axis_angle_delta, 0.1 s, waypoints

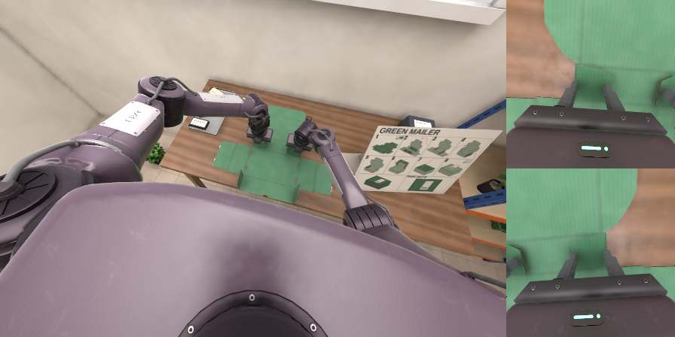R 584 -62 846, 26 0 -97, 2 -100 0, 50. L 580 117 846, 25 1 -97, 2 -100 0, 49. Base. Camera 115 17 1558, 39 12 -91, 28 -96 0

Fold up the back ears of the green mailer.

right position: -0.1 0.1 -0.3; rotation: 0.06 0.08 -0.99 1.0; gripper: 5.0
left position: -0.1 -0.1 -0.3; rotation: -0.05 -0.28 -0.96 1.1; gripper: 5.0
base: 0.0 0.0 0.0
